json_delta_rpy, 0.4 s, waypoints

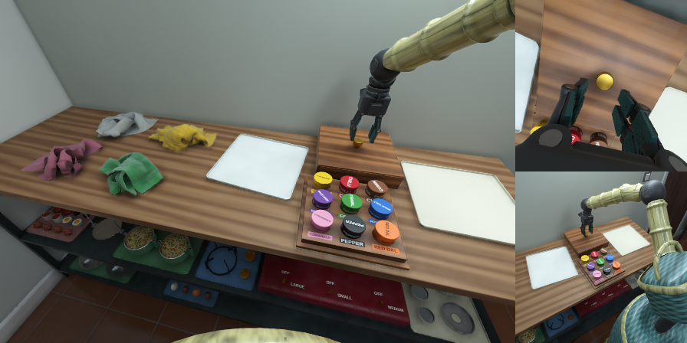R 835 -355 950, -1 0 -100, -21 -98 0, 53. Base. Head 1 41. Camera 135 1 1381, 75 2 -66, 2 -100 0

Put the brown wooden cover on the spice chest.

{"arm": {"position": {"x": 20.2, "y": -7.6, "z": -8.0}, "rotation": {"roll": -0.2, "pitch": -0.7, "yaw": -0.5}}}
